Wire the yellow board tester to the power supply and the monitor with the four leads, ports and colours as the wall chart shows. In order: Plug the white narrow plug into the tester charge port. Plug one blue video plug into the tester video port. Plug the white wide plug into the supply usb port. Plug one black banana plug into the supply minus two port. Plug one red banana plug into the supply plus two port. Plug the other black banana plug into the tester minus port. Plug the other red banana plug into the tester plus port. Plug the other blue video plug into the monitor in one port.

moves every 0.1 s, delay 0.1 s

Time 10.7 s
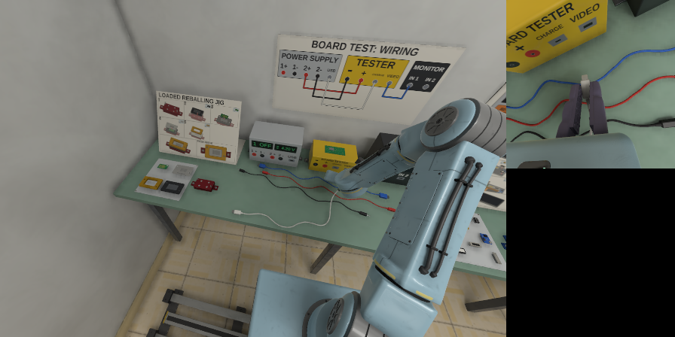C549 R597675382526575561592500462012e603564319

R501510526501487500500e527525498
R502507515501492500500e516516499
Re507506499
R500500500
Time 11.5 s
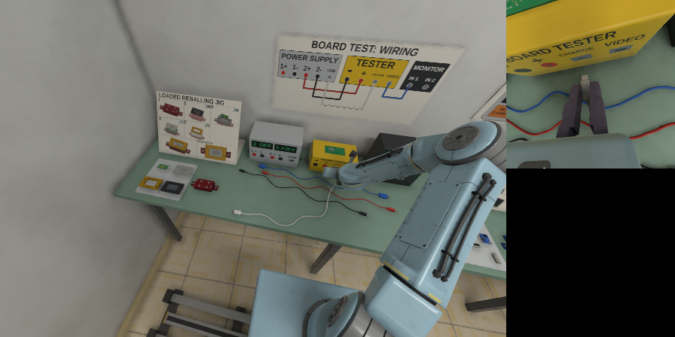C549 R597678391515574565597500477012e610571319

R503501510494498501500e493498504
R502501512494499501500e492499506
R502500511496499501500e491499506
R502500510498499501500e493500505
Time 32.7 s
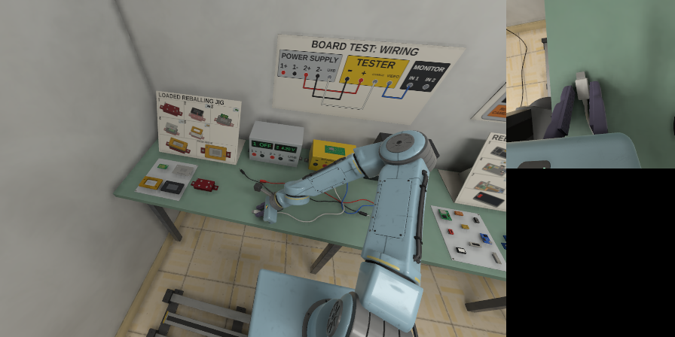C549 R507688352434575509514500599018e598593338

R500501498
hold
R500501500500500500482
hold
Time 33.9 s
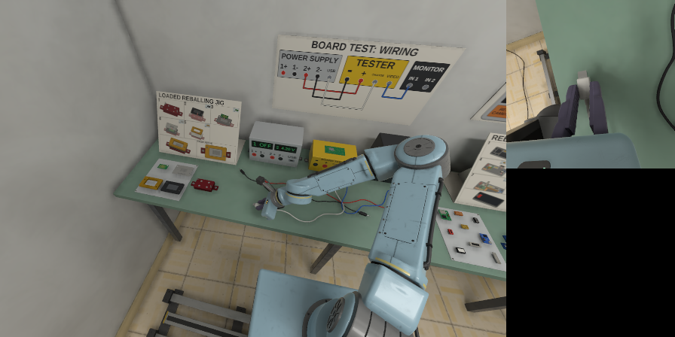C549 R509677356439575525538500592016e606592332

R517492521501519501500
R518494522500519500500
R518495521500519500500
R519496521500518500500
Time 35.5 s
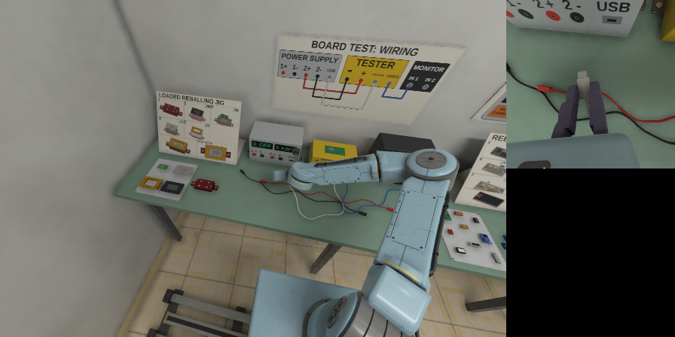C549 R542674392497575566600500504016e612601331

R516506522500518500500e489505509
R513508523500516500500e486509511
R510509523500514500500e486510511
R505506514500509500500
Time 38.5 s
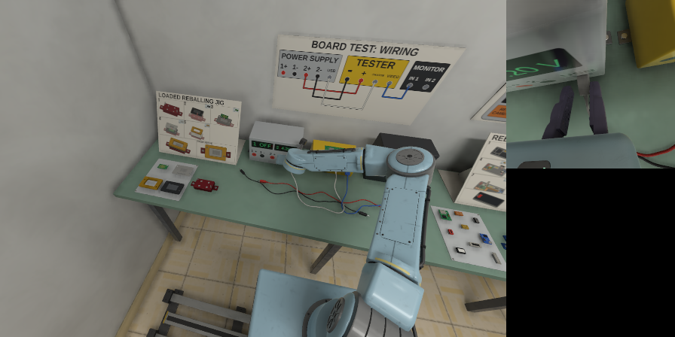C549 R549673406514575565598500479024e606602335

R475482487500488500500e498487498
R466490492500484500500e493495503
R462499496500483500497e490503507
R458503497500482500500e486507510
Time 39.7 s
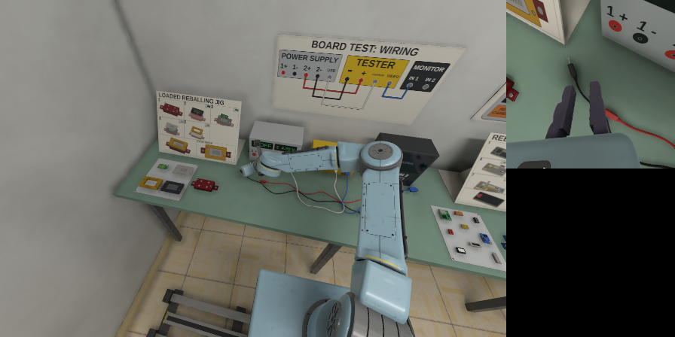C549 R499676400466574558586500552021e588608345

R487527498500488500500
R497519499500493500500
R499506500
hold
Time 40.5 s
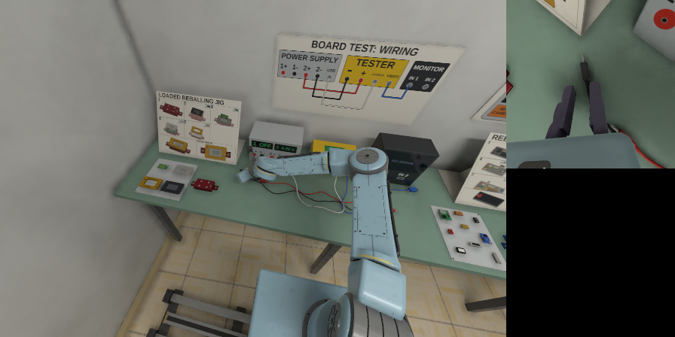C549 R493685402459574553579500562018e585616347

R494507510e491505503
R495508507
R496507505500500500495
R497506502
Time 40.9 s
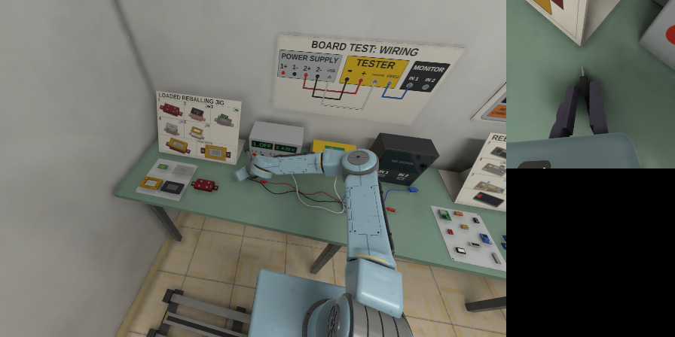C549 R491688405459574553579500562013e581618348

R497504499
hold
R499501499
hold
R499501500500500500488
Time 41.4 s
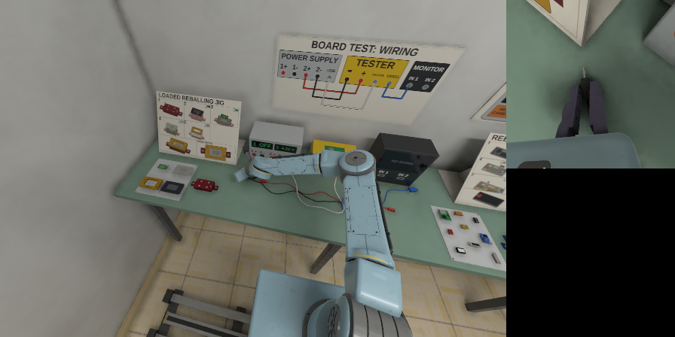C549 R490689405459574553579500562012e580619349

hold
hold
R500501500
hold
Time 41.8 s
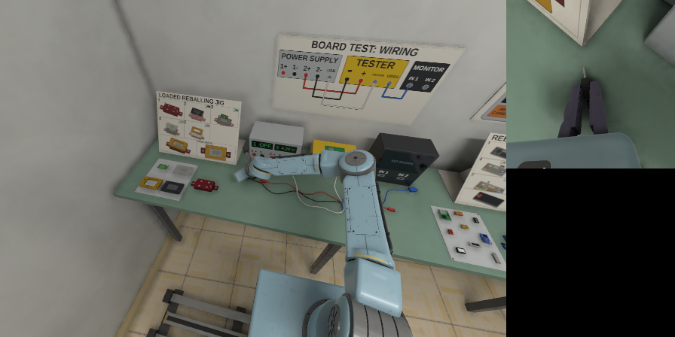C549 R490689405458574553579500562010e580619349

hold
R501493500500502500500
R502478500500506500500
R508469500500510500500e503478498
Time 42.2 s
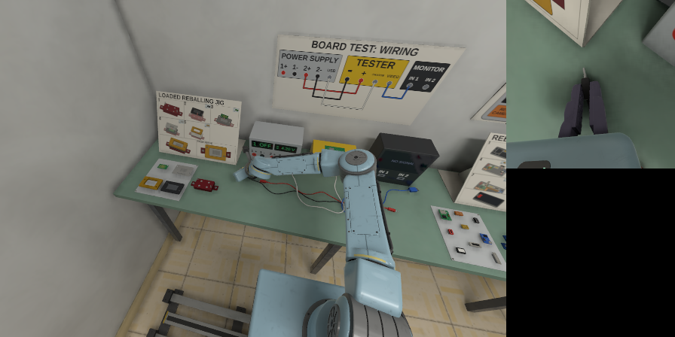C549 R491685405460574555581500559010e580615348

R518472498500514500500e509481496
R527480497500517500500e514483494
R532486496500517500500e516485493
R533492496500517500500e516488493
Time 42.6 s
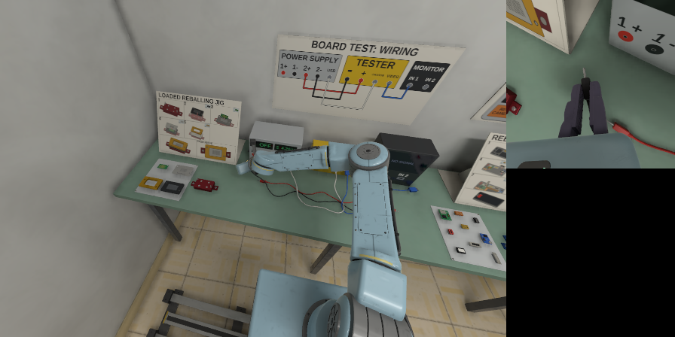C549 R501675404474574562592500539010e586608346

R535494496500517500500e515489493
R534496495500517499500e512491494
R533500495500517499500e510495495
R533502495500517500500
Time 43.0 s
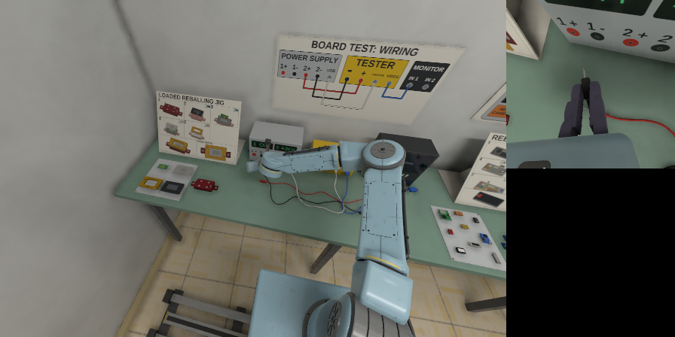C549 R516673402491574567599500513010e592604343

R532503495500517500500
R532504497500517500500
R530507502500516500500
R524509509500514500500e497498501
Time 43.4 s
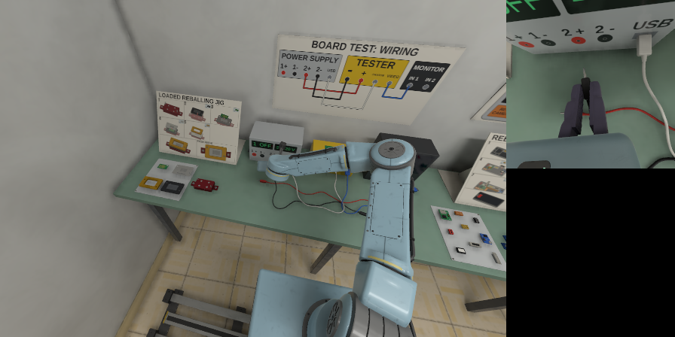C549 R530675401508574567599500488010e595602341

R515510517500511500500e491500504
R507508516500506500500
R503504508499503500500
hold
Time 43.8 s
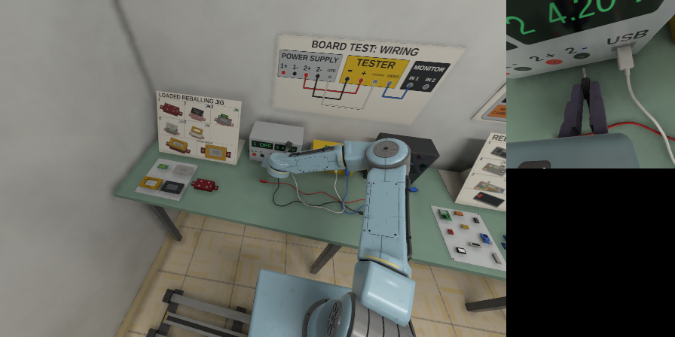C549 R535679406515574565597500477010e592603343

hold
hold
R500500505
R501500509
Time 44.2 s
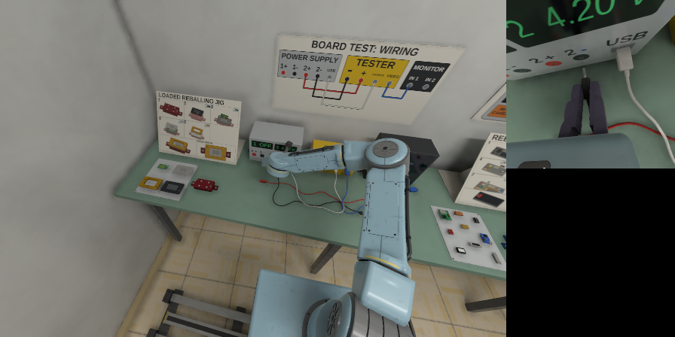C549 R535678407515574565597500477010e592603343

R502500509
R502500508
R501500508
R502500510
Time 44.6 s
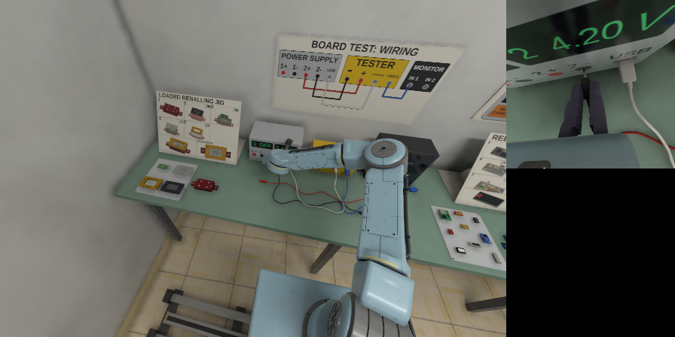C549 R535679410515575565597500477010e591603343

R503499512
R503499512e500506501
R502499511
hold
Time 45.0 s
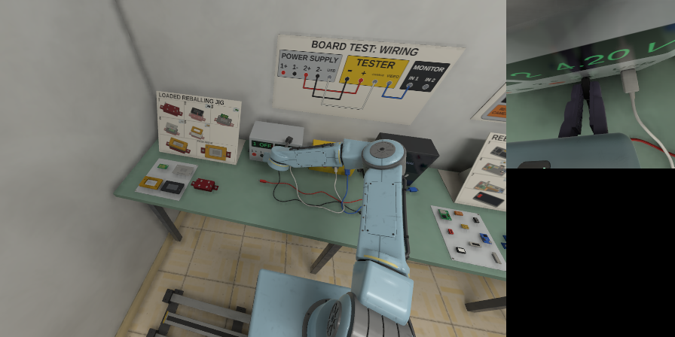C549 R536678413515575564597500477010e591604344

R500499502
R500499498
hold
R499499497501500500500
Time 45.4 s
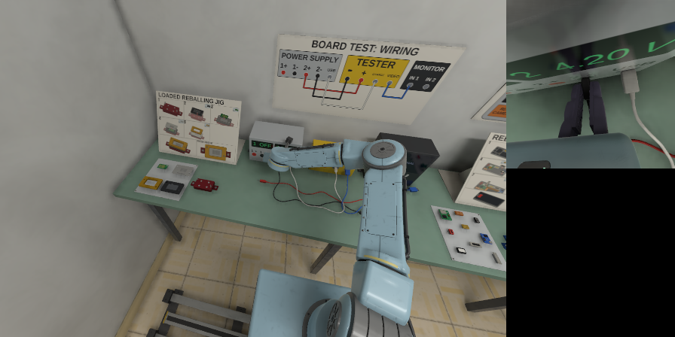C549 R536678413515574565597500477010e592604343

hold
hold
R500499498500500500509
R501499498500500500510
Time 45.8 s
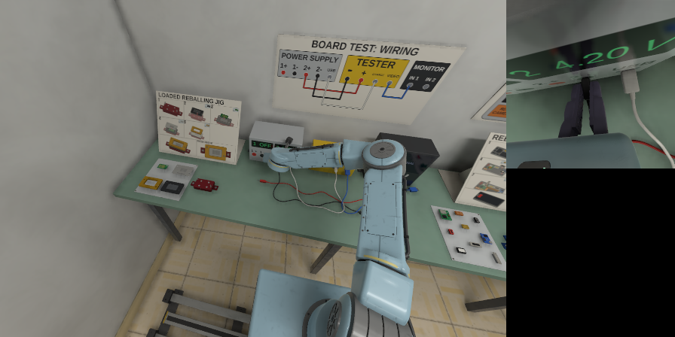C549 R536678413516574566597500477010e591604343

R501499499500500500508
R501498499
R499488493499497500500
R497478486500494500500e509484493
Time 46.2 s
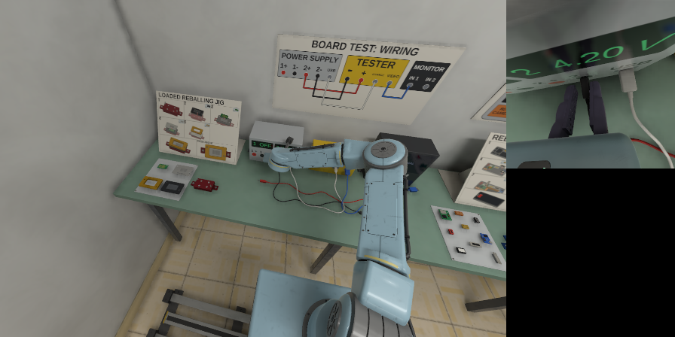C549 R536676411514574566598500478018e592602342

R495478484500489499500e514483490
R494485486500485499500e516490490
R493491490500483500500
R493495491500482501500
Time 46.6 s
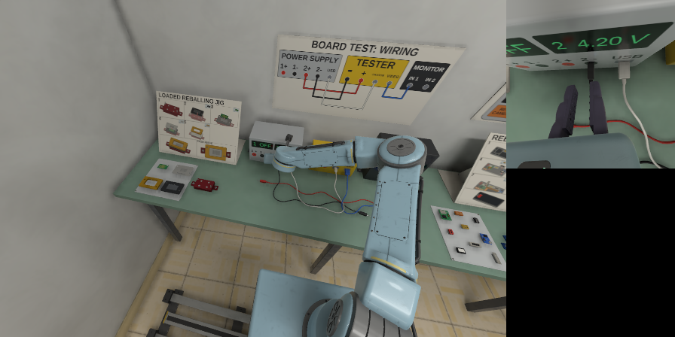C549 R533669405501574568600499499018e599597338

R493499493500482500500
R493501493500481500500
R494502493500482500500e516505492
R494502493500482500503
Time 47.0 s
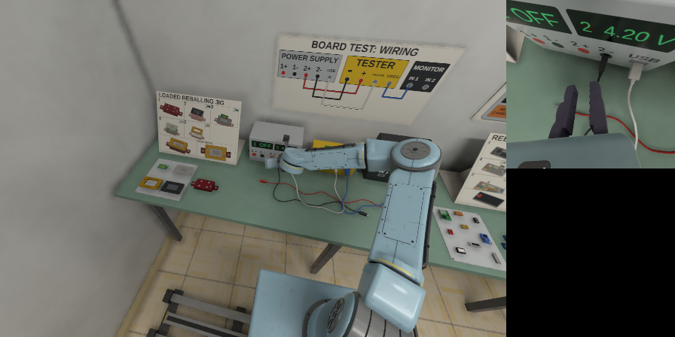C549 R530669402483574565596499526018e605598335

R493502493500482500500
R493502493500482500500
R494503493500481500500
R494504493500481500500e504496496
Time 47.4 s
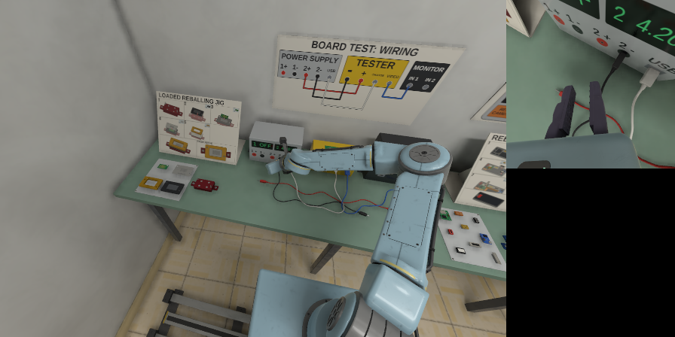C549 R527670399465574558585499552021e608597332

R494504492499482500500e502495497
R494504491499482500500e496488499
R493505491500482500500e488479501
R492507491500482500500e474466504
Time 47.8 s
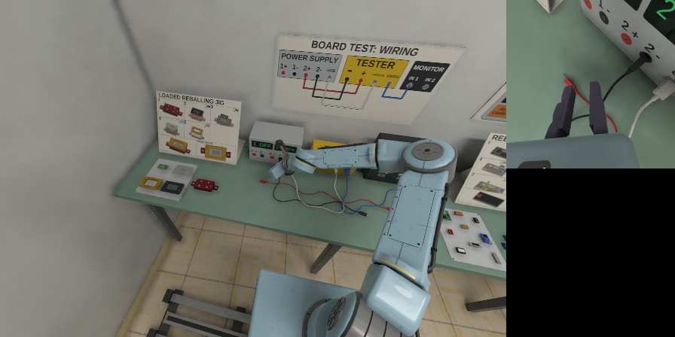C549 R525672395451574546568499574021e607592332

R492508492499485500500e456455507
R496503496500490501500e446452506
R498500498501492501500e452464504
R498501497500492500500
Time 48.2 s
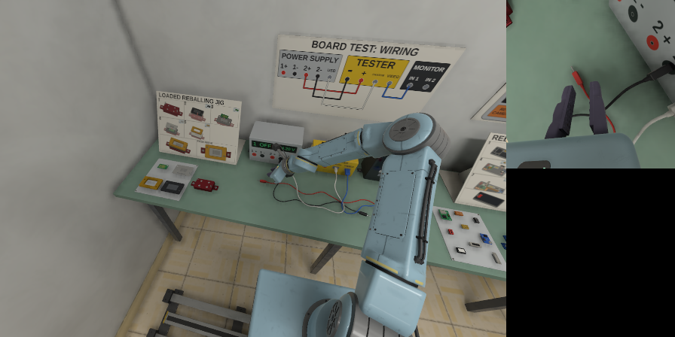C549 R523674393443573537553499585021e587574335

R497506495499488500500
R495510493500484500500
R496519493500482500500
R498526495500483500500
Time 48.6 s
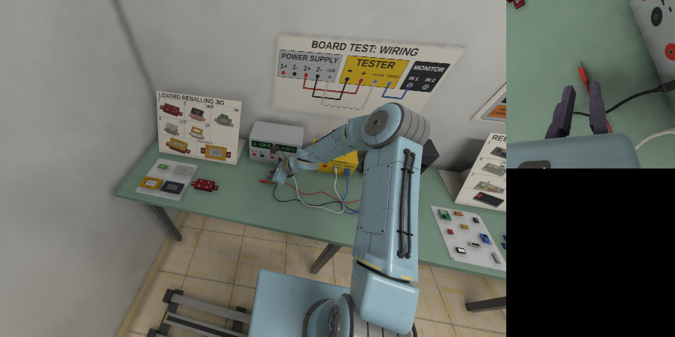C549 R521678390436574523533499594021e577574338

R499520498500488500500
hold
hold
R493502502499500500500
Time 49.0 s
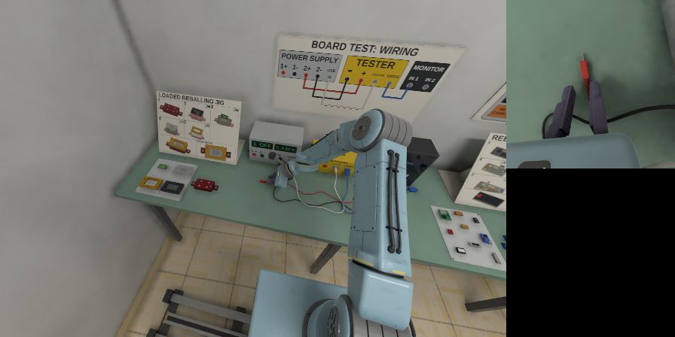C549 R521683390434574516523499597021e575578341

R486505504499500500497
R485507504
R489507503
R492507502
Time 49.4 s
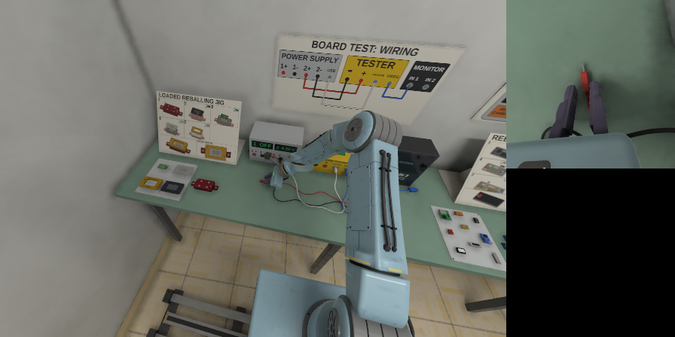C549 R516686391434574515523500597018e571581343

R494507501500500499494
R497506499
R499504498500500500500
R500502498
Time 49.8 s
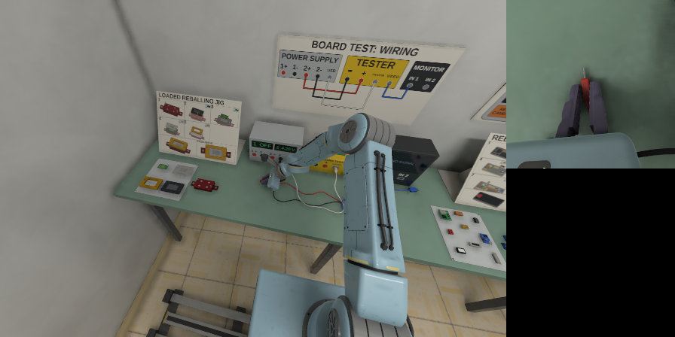C549 R514688391435574515523500597012e570583344

R500502499
hold
R500502499500500500488
hold
